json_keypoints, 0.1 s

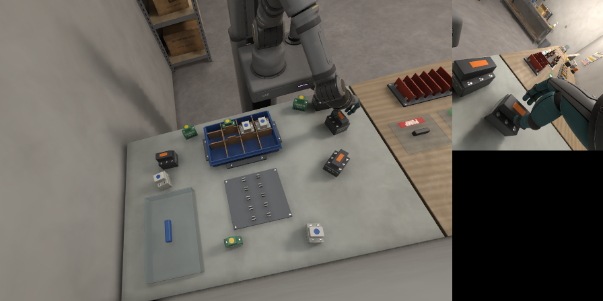R 372 179 88, 0 0 -100, -15 99 0, 33, tips 12 17 105, 18 62 106, 4 63 106. Base. Camera 781 -211 773, -48 -5 -87, 19 97 -17
{"arm": {"points": [371.4, 178.3, 208.0, 375.5, 152.6, 87.9, 367.8, 204.9, 88.0], "thumb": [12.4, 16.8, 104.7], "index": [17.9, 61.8, 105.6], "middle": [3.7, 62.6, 105.9]}, "base": [0.0, 0.0, 0.000]}

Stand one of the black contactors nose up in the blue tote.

{"arm": {"points": [370.4, 178.2, 190.6, 374.0, 156.8, 70.5, 367.5, 200.5, 70.6], "thumb": [12.4, 21.8, 104.7], "index": [17.9, 55.8, 105.6], "middle": [3.7, 56.6, 105.9]}}
